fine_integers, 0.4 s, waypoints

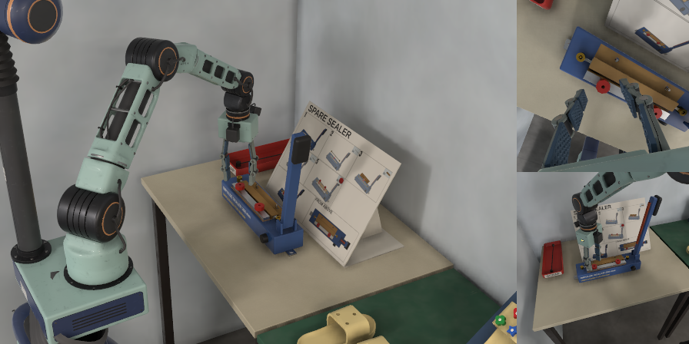R 534 277 914, 1 0 -100, 65 -76 1, 61. Camera -348 -1347 1979, 44 75 -50, 87 -50 0
53363,27729,91449,29460,10855,178,6051

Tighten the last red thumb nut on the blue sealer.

52611,27338,98161,26421,16374,3039,6051
